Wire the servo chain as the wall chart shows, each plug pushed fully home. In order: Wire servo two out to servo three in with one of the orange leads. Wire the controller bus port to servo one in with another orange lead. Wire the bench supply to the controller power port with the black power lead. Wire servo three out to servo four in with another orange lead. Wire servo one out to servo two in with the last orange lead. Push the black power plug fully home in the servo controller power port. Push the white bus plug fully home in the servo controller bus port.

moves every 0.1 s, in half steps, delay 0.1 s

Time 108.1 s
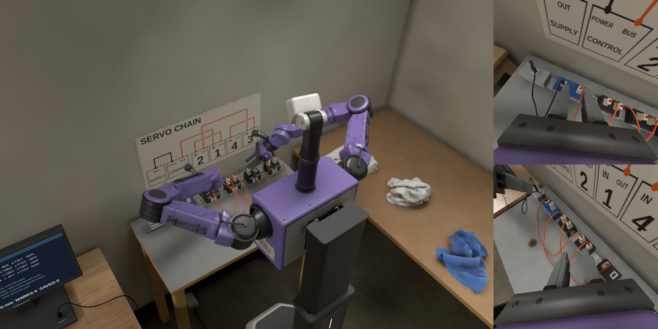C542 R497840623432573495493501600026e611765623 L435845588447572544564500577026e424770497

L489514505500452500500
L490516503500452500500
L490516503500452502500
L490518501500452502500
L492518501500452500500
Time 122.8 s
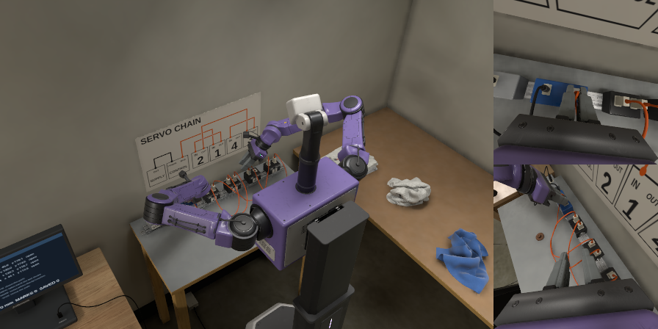C542 R492839617439578485476500597027e604767625 L432868598468581548583500556011e424781503

L500512500
L500508500
hold
hold
hold
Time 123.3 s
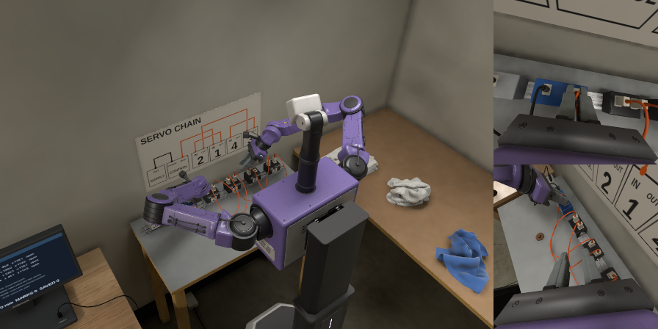C542 R492839617439578485476500597027e604767625 L432868598468582548583500556011e424781503

L500514500
L500520500
L500522500
L500524500
hold
hold
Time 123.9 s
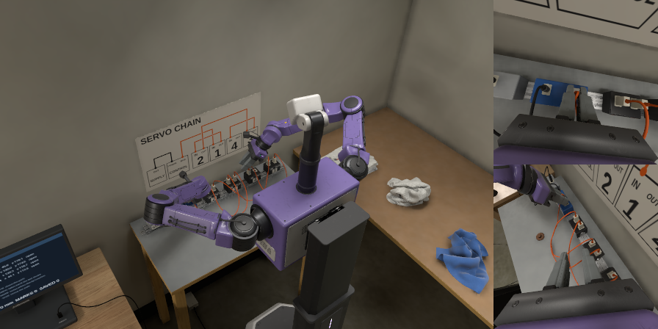C542 R492839617439578485476500597027e604767625 L432868598467581549583500556011e424782503

L500516500
L500508500
hold
hold
hold
L502504500498500500514
